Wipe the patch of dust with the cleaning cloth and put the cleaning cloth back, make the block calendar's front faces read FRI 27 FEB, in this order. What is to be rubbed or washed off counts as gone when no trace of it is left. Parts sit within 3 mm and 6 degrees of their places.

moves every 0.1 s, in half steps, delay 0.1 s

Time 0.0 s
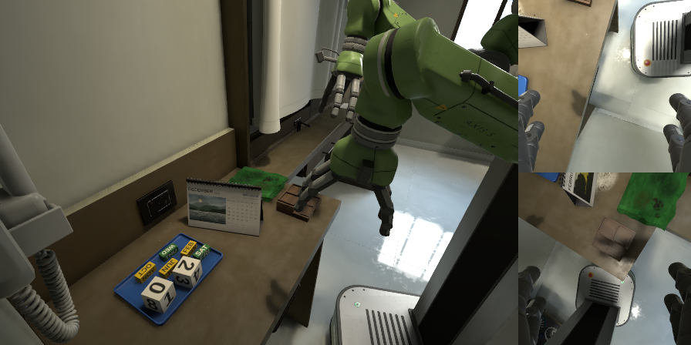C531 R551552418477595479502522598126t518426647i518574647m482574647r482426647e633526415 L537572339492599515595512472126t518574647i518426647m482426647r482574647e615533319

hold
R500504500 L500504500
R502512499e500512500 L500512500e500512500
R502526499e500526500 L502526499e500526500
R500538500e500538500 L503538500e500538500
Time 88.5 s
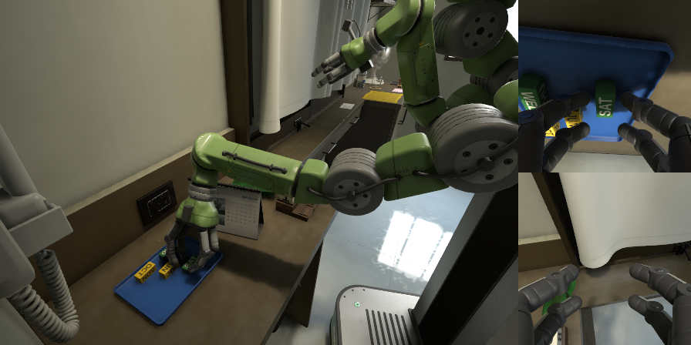C531 R550536453441562552566500575050t519467646i518533646m482533646r482467647e627563418 L460617349478587455590500457029t518523647i518477646m482477646r482523646e544561346

hold
L502498499t500495500i500505500m500504500r500496500
hold
Lt500495500i500505500m500504500r500496500
Lt500495500i500505500m500504500r500496500
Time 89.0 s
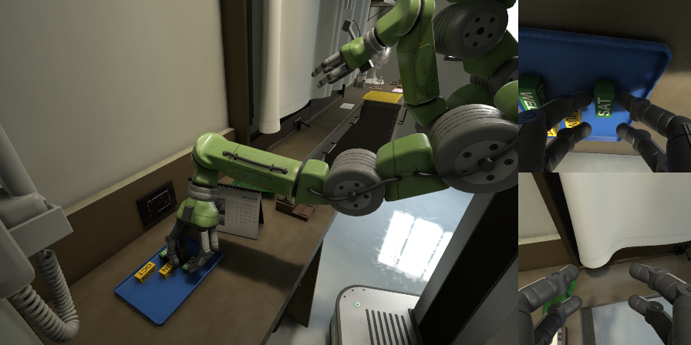C531 R550536453441562552566500575050t519467646i518533646m482533646r482467647e627563418 L460617349478587455590500457023t518519647i518480646m482479646r482520646e544561346

Lm500504500r500496500
Lt500499500m500504500r500496500
Lt500497498i500505498m500503499r500497499
Lt500493497i500510496m500507497r500493497
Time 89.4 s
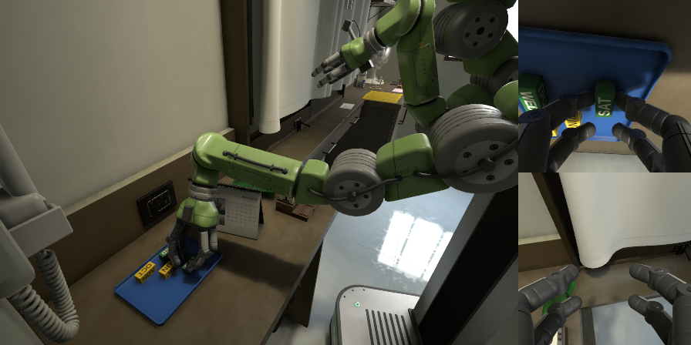C531 R550536453441562552566500575050t519467646i518533646m482533646r482467647e627563418 L460617349478587455590500457017t518516647i518483647m482484646r482516646e544561346

L502490499t500491496i500512495m500509496r500490496
L502476499t500491497i500512496m500508497
L511456501500502500500t500490497i500513495m500506498r500494498
L528436502502504499500m500503499r500497499
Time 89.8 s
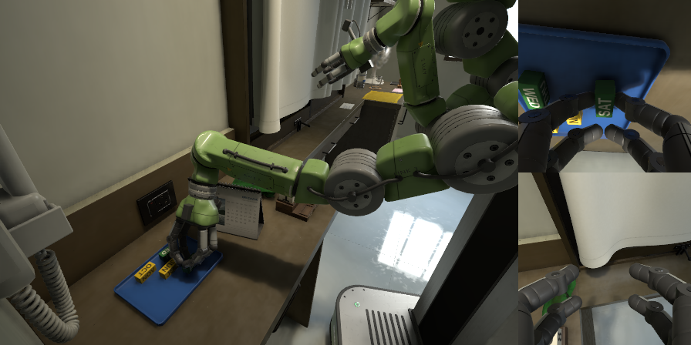C531 R550536453441562552566500575050t519467646i518533646m482533646r482467647e627563418 L460615349478587455590500457014t518515646i518484646m482492643r482507643e544561346

L551422503504508499500t500491497m500502500
L571416505506512498500t500493497i500511496m500500501r500501500
L584418511506514498500t500494498i500509497m500498501r500502501
L587420520506514498500t500495498i500507498m500497501r500503501
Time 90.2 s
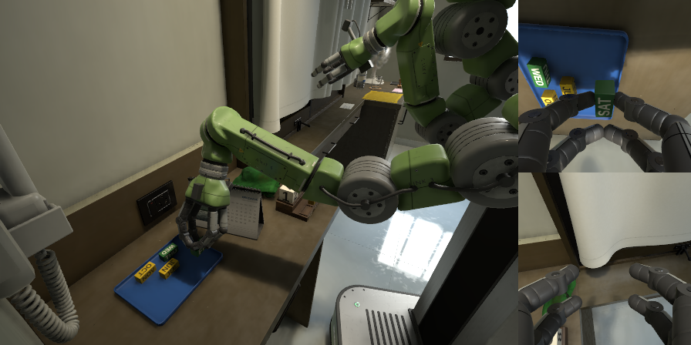C531 R550536453441562552566500575050t519467646i518533646m482533646r482467647e627563418 L469601350476588459587501452014t518514647i518484646m482492643r482507643e551565344

L584428533506512498500t500496498i500506498m500496501r500504501
L582434545506508500500i500506498m500496501r500504501
L581442559504506502500t500496499
L582446569504506502500t500493498i500510497m500502499r500498499
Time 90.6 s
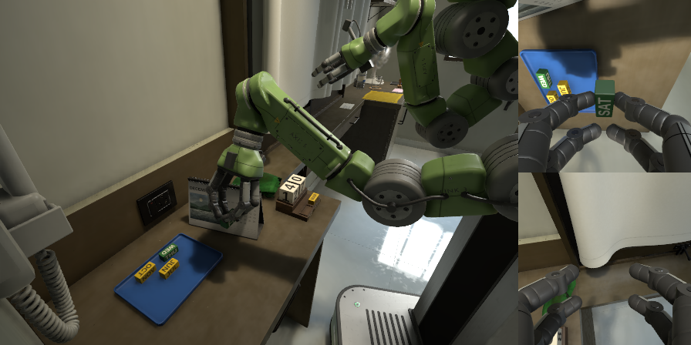C531 R550536453441562552566500575050t519467646i518533646m482533646r482467647e627563418 L485586357472590466583504444015t518515646i518484646m482489644r482511644e562564343

L581454575505504503500t500491497i500513496m500506498r500493498
L581462575507502505500i500513495r500494498
L582482572508502506500t500492497i500511496m500503499r500497499
L582506569511502506500t500494498i500509497m500499501r500502501
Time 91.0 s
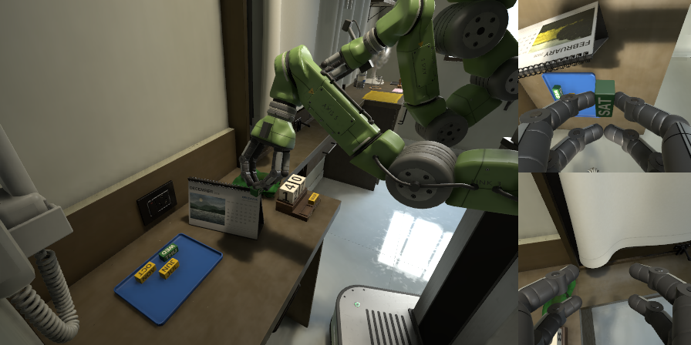C531 R550536453441562552566500575050t519467646i518533646m482533646r482467647e626563418 L502576372468590470580509441014t518515647i518484647m482492643r482507643e573555345

L581532565512500508500t500495498i500507497m500497501r500504501
L581552562513498512500t500496498i500505498m500495501r500505502
L577568558513496512500t500497499i500504499m500495502r500505502
L572580552514494509500t500496499i500505499m500497501r500502501
